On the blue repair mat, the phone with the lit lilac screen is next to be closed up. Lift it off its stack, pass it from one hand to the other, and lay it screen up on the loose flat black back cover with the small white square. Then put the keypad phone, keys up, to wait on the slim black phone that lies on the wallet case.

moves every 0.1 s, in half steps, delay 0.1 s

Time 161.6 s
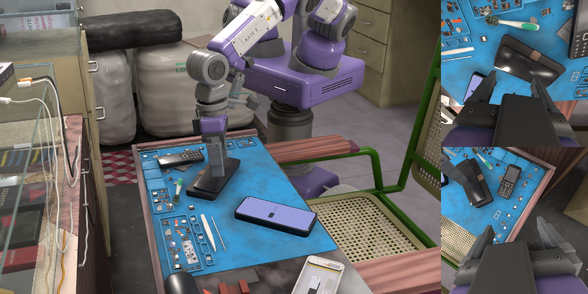C527 R494620548471587460419500559093e532512615 L496633487508600497507503600070e545544532

L429502587501464509500
L431502586501466509500
L436502582501468509500
L447500567502472506500
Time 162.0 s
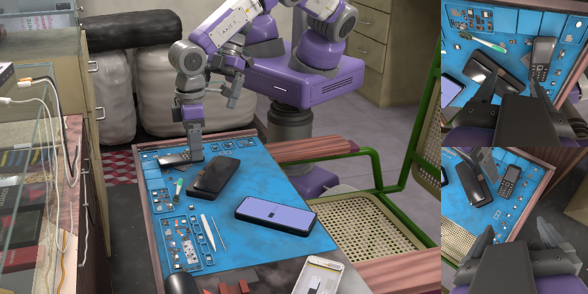C527 R494620548471587460419500559093e532512615 L483634504503600499484502599070e538540539

L460500548501480504500
L478500525
L494500509501498502500
hold
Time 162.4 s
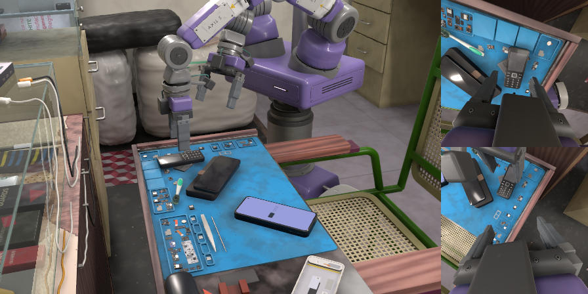C527 R494620548471587460419500559093e532512615 L472634517499600499466500594070e533538544

hold
L500500500500500500500
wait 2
L499520498
L499538498
